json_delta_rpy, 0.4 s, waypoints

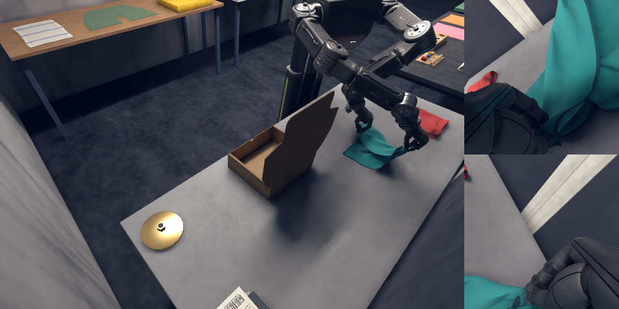R 648 1 124, 0 0 -100, 60 80 0, 0, tips 13 32 105, 20 37 104, 7 41 107, -9 36 47, -18 35 43. L 423 -11 37, 0 0 -100, -63 -78 0, 0, tips 14 -36 101, 19 -47 104, 5 -46 103, -8 -36 47, -19 -35 43. Base. Camera 1104 -864 796, -66 22 -71, 31 95 1

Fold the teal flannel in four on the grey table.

{"right": {"position": {"x": -0.5, "y": -0.3, "z": 18.6}, "rotation": {"roll": -0.1, "pitch": 0.0, "yaw": 0.0}, "grip": 0.01, "thumb": {"thumb_x": 1.0, "thumb_y": 16.8, "thumb_z": -6.4}, "index": {"index_x": -2.7, "index_y": -5.2, "index_z": -2.1}, "middle": {"middle_x": -3.0, "middle_y": -9.6, "middle_z": -5.3}, "ring": {"ring_x": 0.0, "ring_y": -0.1, "ring_z": 0.1}, "little": {"little_x": 0.3, "little_y": 0.0, "little_z": 0.0}}, "left": {"position": {"x": 0.4, "y": 19.8, "z": 57.3}, "rotation": {"roll": 0.0, "pitch": 0.1, "yaw": -11.5}, "thumb": {"thumb_x": 0.0, "thumb_y": -5.0, "thumb_z": -1.0}, "index": {"index_x": -1.0, "index_y": 5.0, "index_z": -1.0}, "middle": {"middle_x": 0.0, "middle_y": 4.0, "middle_z": 0.0}, "ring": {"ring_x": -0.8, "ring_y": -0.7, "ring_z": -0.6}, "little": {"little_x": 0.2, "little_y": 0.0, "little_z": -0.1}}, "base": {"forward": -0.1, "left": 0.1, "turn_left": 0.0}}
